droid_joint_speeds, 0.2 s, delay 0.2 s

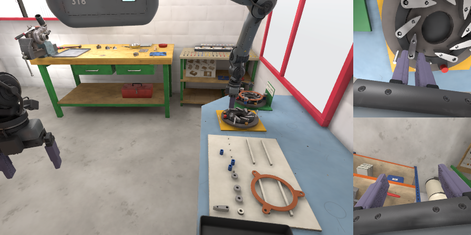R joints 65 56 -95 126 -77 -26 157, 307 -243 259, 0 0 -100, 0 100 0, 94. L joints -8 78 -112 77 30 -1 -29, -123 612 78, 0 0 -100, 83 -55 0, 17. Torso joints 617. Base. Camera 753 -5 613, -82 25 -52, 30 95 -1

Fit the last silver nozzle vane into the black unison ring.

[0.00, 0.00, 0.00, 0.00, 0.00, 0.00, 0.00, 0.00, 0.40, 0.31, 0.23, 0.66, -0.63, -0.30, -1.22, 0.74, 0.000, 0.000, 0.000, 0.00]
